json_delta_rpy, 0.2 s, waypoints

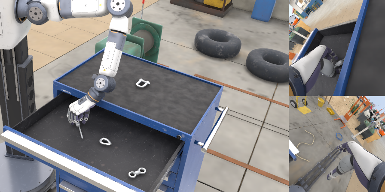R 449 38 1198, 0 0 -100, 100 0 0, 96, tips 15 -12 123, 21 106 124, 4 106 125, -13 107 122, -28 104 102. L 262 442 873, 0 0 -100, -42 91 0, 21, tips 15 -22 124, 15 -72 125, 6 -43 74, -9 -40 66, -21 -39 60. Base. Camera 1444 745 1835, -84 -2 -55, -10 99 12

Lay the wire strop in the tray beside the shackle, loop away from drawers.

{"right": {"position": {"x": 0.0, "y": -0.2, "z": 0.0}}, "left": {"position": {"x": 0.0, "y": -0.1, "z": -3.2}, "rotation": {"roll": 0.1, "pitch": 0.0, "yaw": 0.0}, "grip": 0.18, "thumb": {"thumb_x": -0.1, "thumb_y": -2.5, "thumb_z": 0.0}, "index": {"index_x": 0.0, "index_y": 3.7, "index_z": 0.0}, "middle": {"middle_x": -0.1, "middle_y": -0.5, "middle_z": -0.3}, "ring": {"ring_x": -0.1, "ring_y": -0.1, "ring_z": -0.5}, "little": {"little_x": 0.3, "little_y": -0.3, "little_z": -0.2}}, "base": {"forward": 0.2, "left": -0.1, "turn_left": 0.0}}
